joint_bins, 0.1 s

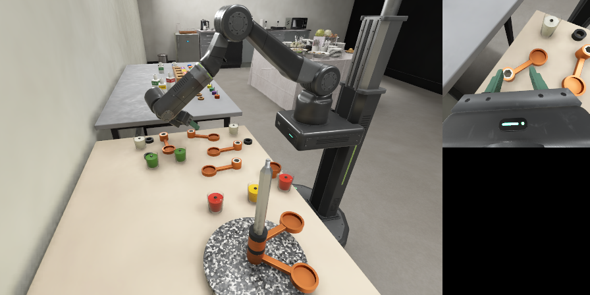R joints -7 69 60 -22 91 -25, 590 -77 73, -55 -45 -70, -64 77 1, 56. Torso joints 458. Camera 628 842 502, -16 -84 -51, -98 18 0

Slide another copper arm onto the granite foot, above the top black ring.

130 128 130 124 125 125 130 128
